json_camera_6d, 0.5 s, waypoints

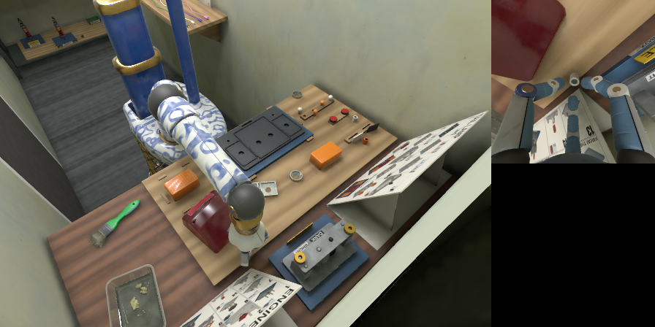R 4 230 776, 1 61 80, 80 47 -37, 30, tips 0 -23 146, 20 12 147, -20 11 146. Base. Camera 1574, -2 -62 -79
{"arm": {"position": [0.004, 0.230, 0.776], "rotation": [0.597, -0.642, 0.481, 0.802, 0.470, -0.369], "gripper": 0.030, "thumb": [0.000, -0.023, 0.146], "index": [0.020, 0.012, 0.147], "middle": [-0.020, 0.011, 0.146]}, "base": [0.000, 0.000, 0.000]}

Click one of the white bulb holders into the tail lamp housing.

{"arm": {"position": [0.004, 0.231, 0.777], "rotation": [0.597, -0.640, 0.483, 0.802, 0.465, -0.376], "gripper": 0.030, "thumb": [0.000, -0.023, 0.147], "index": [0.019, 0.011, 0.147], "middle": [-0.020, 0.012, 0.147]}, "base": [0.000, 0.000, 0.000]}
